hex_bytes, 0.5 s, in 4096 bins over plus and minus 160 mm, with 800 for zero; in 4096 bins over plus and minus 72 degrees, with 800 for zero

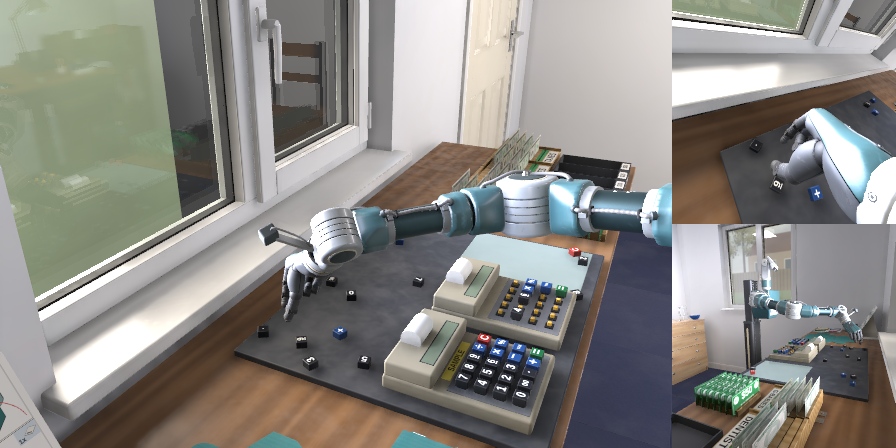R -96 589 930, -30 95 -7, -19 1 98, 17, tips 15 24 125, 15 69 125, 6 43 74, -10 41 66, -21 39 60. Base. Camera 1413, -1 42 91, 100 1 0

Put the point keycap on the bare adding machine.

96B8519997D0832870D0F800800800800800800800800800800800800800800800800800800
